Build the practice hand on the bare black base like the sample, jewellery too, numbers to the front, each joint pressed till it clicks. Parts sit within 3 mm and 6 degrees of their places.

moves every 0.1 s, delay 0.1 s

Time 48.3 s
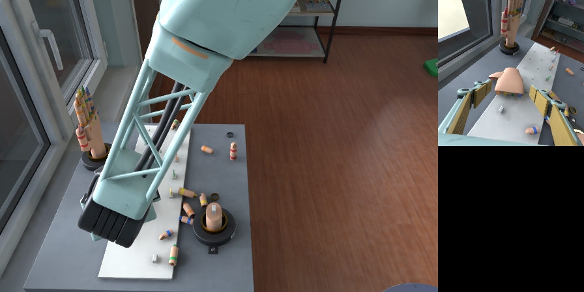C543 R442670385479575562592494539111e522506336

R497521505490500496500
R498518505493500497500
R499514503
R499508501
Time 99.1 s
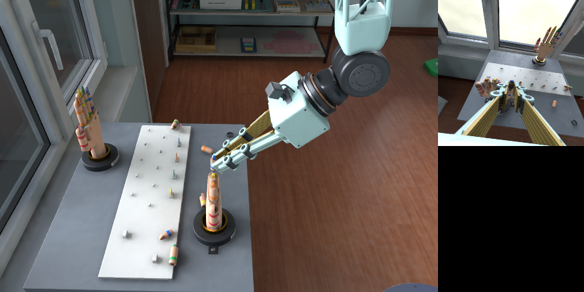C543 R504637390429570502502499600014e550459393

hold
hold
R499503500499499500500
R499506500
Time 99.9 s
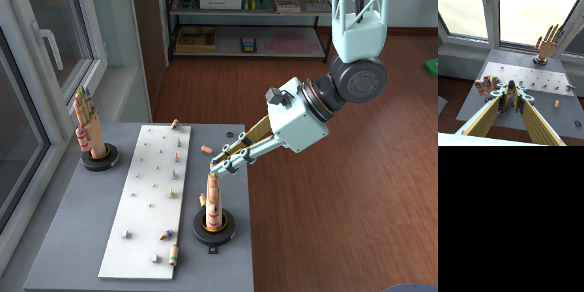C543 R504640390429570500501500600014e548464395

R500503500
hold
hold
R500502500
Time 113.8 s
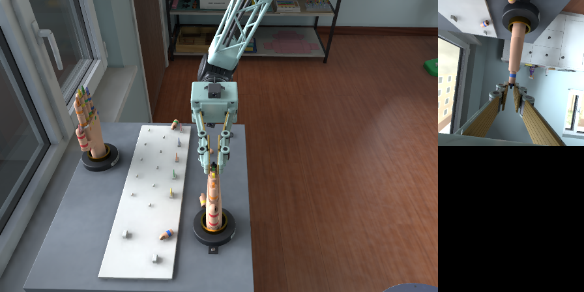C543 R498636388499510400600500499016e547526438

R500505500502500499500
R500502500501500499500
R500500500500500500500
R500499501
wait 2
R500499500499500500510
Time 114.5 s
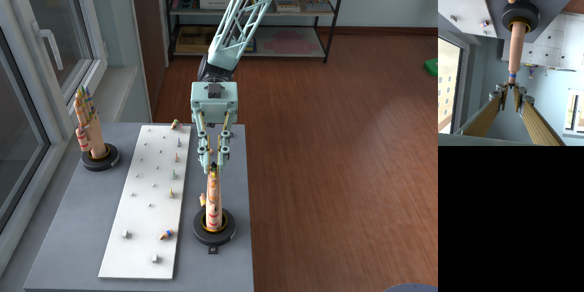C543 R498636388499510400600500499016e547526438

hold
hold
hold
hold
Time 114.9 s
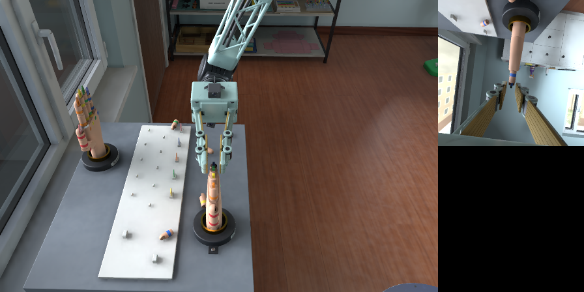C543 R498636388499509400600500499026e548526438

hold
R500496502
R500490506
R500483512504503498500
R500477518509509495500
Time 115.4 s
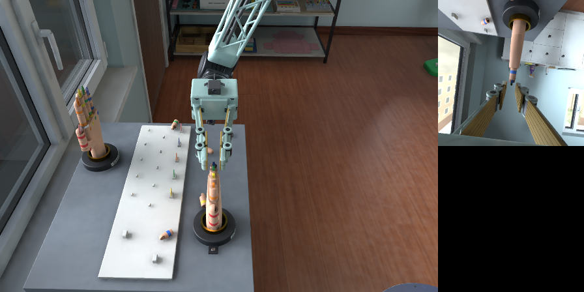C543 R498633390498509400600499498026e548525439

R502476521514514493503
R503486520517517492500
R503496518519518491500
R503507517521519489500
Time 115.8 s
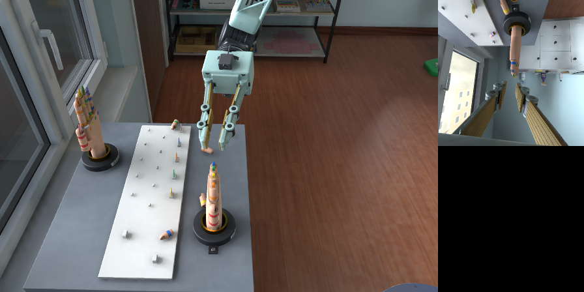C543 R499626398478529407596491475029e557500443

R504516516523521488500
R504528514524521488500
R503537512524521488500
R501545509522520488500
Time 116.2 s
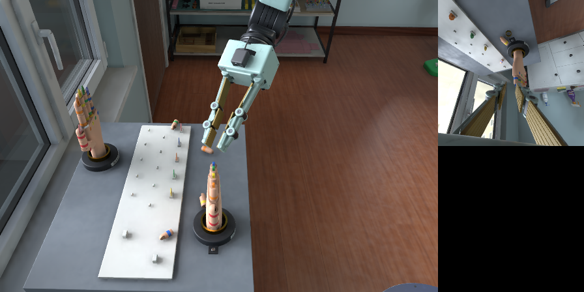C543 R500635404459558430582489443029e566476439

R501551507521518489500
R500555504518515490500
R499555502515512492500
R499546500511509494500
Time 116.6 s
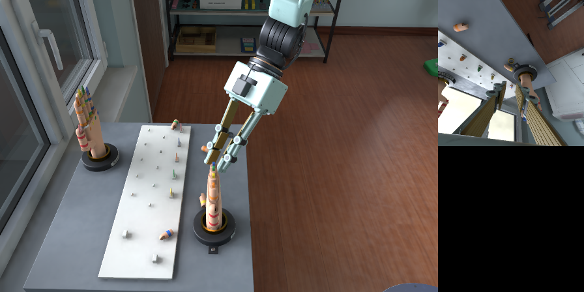C543 R501656407455578457564494423029e561474430

R498534499508506496500
R498525499506503498500
R497521499505502498500
R497513499503502499500
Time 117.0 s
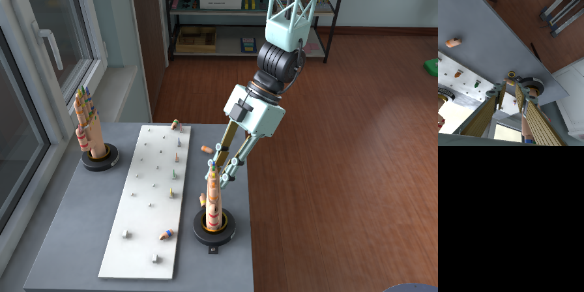C543 R501671407456584468558499418029e553482425

R499505499
hold
hold
R499505499500499500500
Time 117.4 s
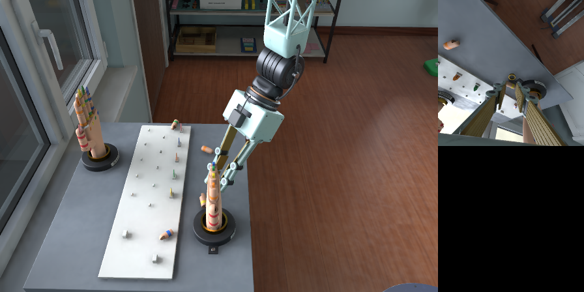C543 R500673407456585470556500417029e551484424

R498510499
R497514499500499500500
R496515499500498500500
R497514499
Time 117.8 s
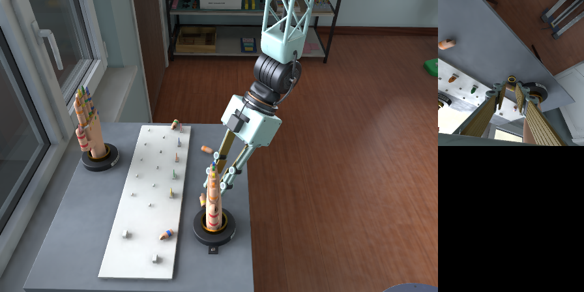C543 R499677406457585469558500418029e549488424

R499511499
R499506499
R499504500
hold
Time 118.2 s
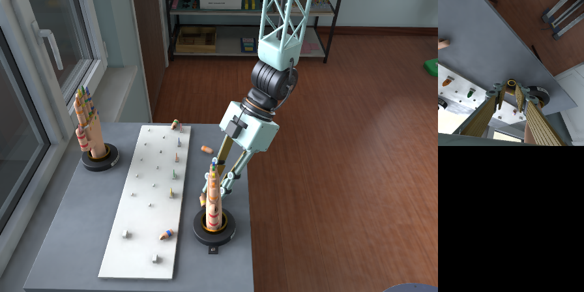C543 R499681406457585468559499419029e548492425

hold
R500500500501500500471
hold
hold
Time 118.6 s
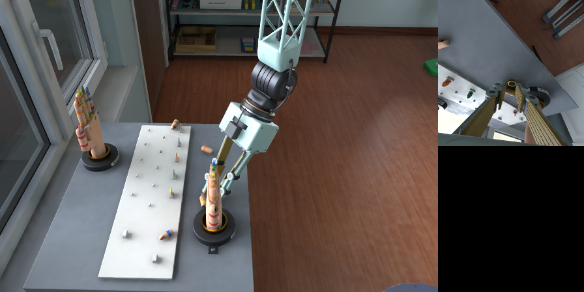C543 R499682406457585469559500419029e548493425

hold
hold
hold
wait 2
R500493500
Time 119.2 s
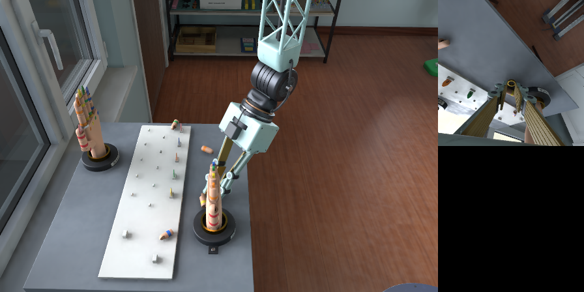C543 R499682406457585469559500419022e547493424

R501484499
R504472499500498500500
R507462498500496500500
R513455497499494499500
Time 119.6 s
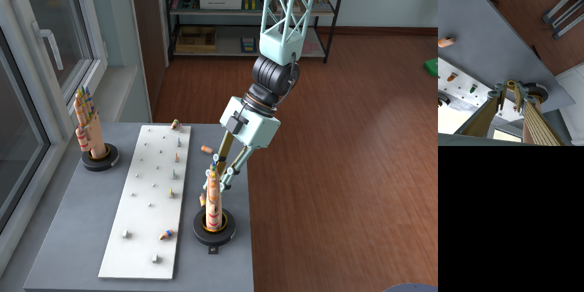C543 R499675406457585469559501419022e549487423

R519451494499492499500
R524451493499490499500
R529452491498489499500
R531454489498487499500
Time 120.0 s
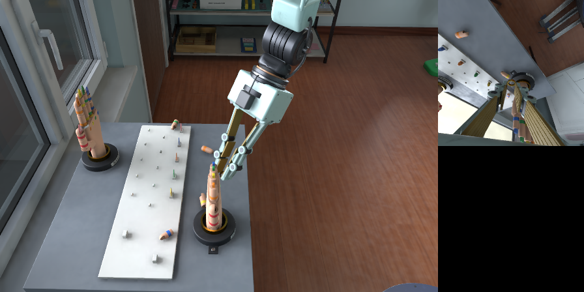C543 R506655404460585466567502425022e558467421

R531455486498486499500
R529455482498482498500
R524456480499479498500
R507460477499476498500
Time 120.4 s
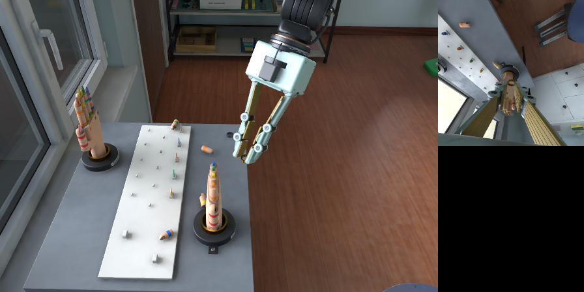C543 R519636398467585459580502440022e570449417

R490466475498473498500
R472478477498473498500
R459490482499476499500
R455501487499481500500
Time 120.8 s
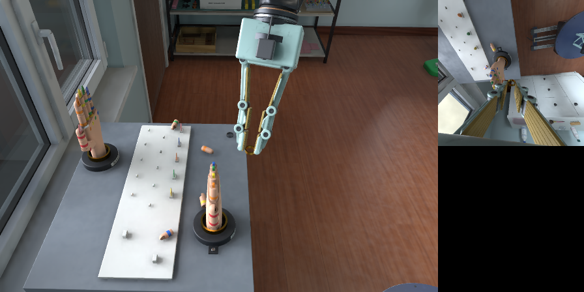C543 R516621388486586450596500472022e571441407

R460507491499486501500
R471511494499490502500
R482513497499494503500
R491512498500497502500
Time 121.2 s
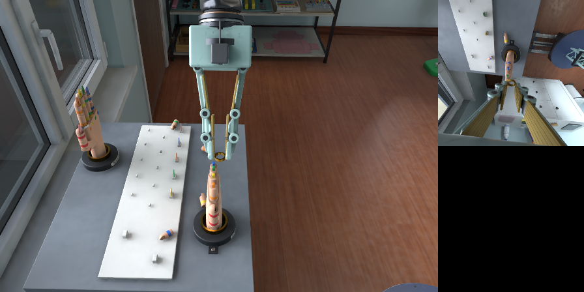C543 R500623385500585448600498496022e559452401

R497509500500499501500
hold
hold
hold
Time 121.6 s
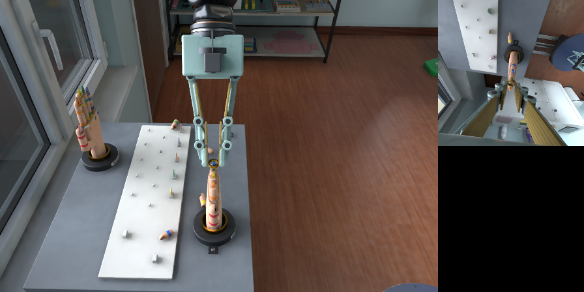C543 R498627384500585447600499499022e556455402

hold
R500504500
R500507500
R500509500500500501500
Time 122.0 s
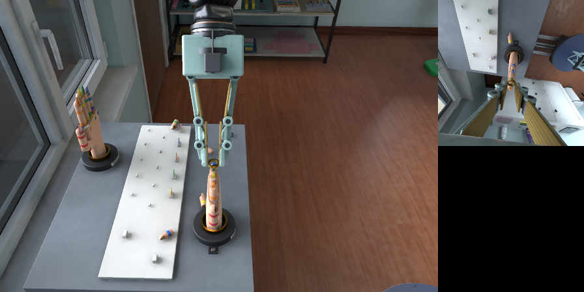C543 R498627384500585448600500499022e556455402

R500509500
R500508500
R500506500
R500503500
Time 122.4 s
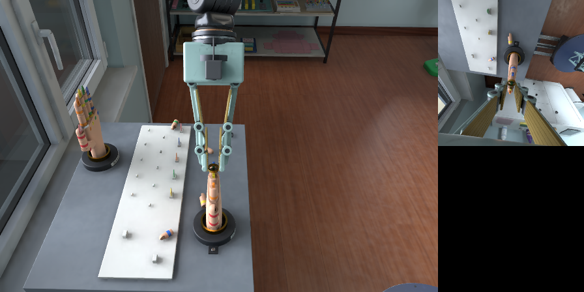C543 R498631384499585447600500499022e555458403

R500500500500500500500
R500500500
hold
R500501500
R500505500
R500511500
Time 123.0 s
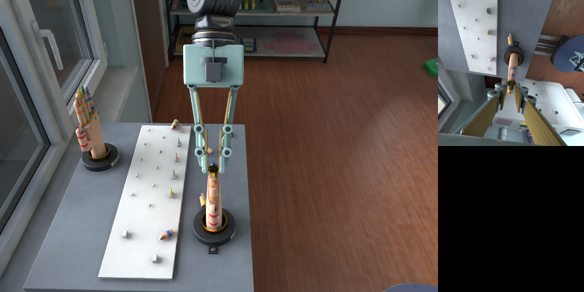C543 R498632384499585447600500499022e554459403

R500516500
R500518500
R500515500
R500511500
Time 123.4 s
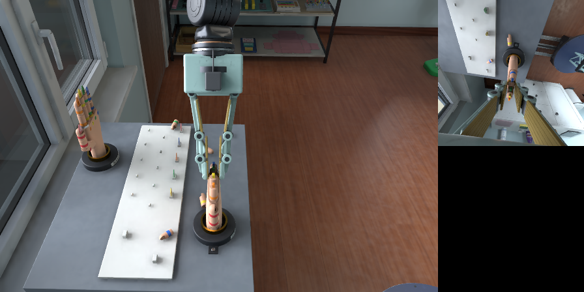C543 R498638384500585447600500499022e552463404

R500507500
R500505500
hold
hold
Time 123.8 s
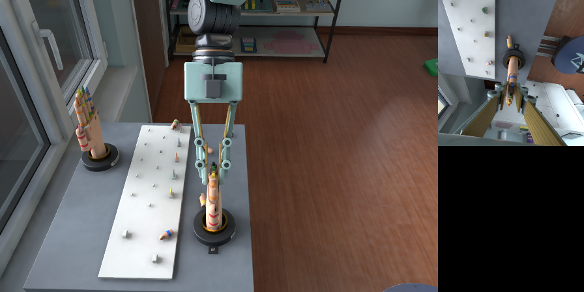C543 R498641384499585447600500499022e550466405

hold
R500500500500500500511
hold
hold
hold
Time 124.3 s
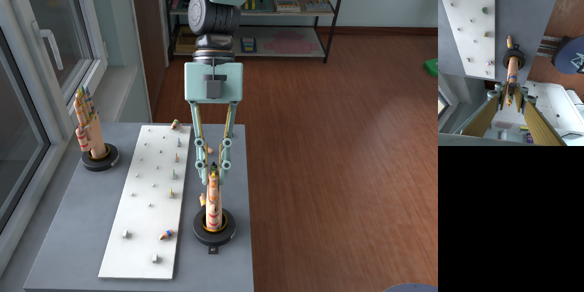C543 R498641384499585447600500499026e550466405

hold
hold
R500499500
R500493502
R501484505
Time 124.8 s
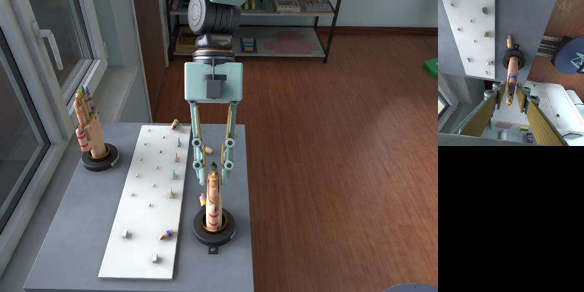C543 R498641384499585447600500499033e550466405

R502473514503498503500
R503467525505496505500
R506471539509494506500
R508481551511491506500
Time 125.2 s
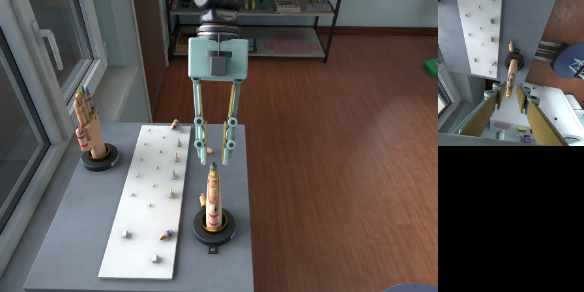C543 R499629392496588452600506503033e557457405

R510492557513489505500
R510499560514487505500
R509506559514487504500
R509510559514486503500
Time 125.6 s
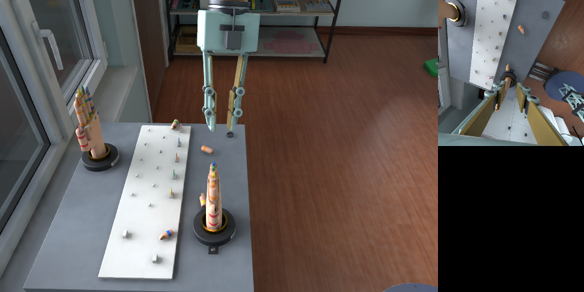C543 R503626416495594467597513520033e565449410

R509515558514486502500
R508518557514486502500
R507522556513486502500
R507527554513487501500
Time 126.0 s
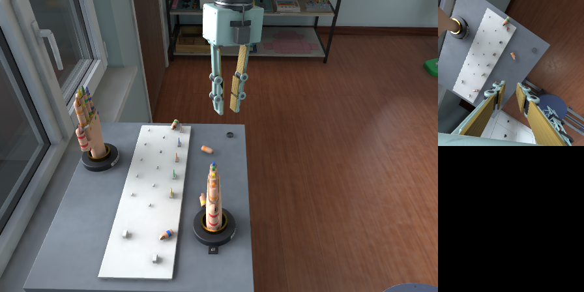C543 R507632441496598482590512542033e568452417

R506533552512487500500
R505537548511487500500
R505544542509488500500
R504548535508490500500
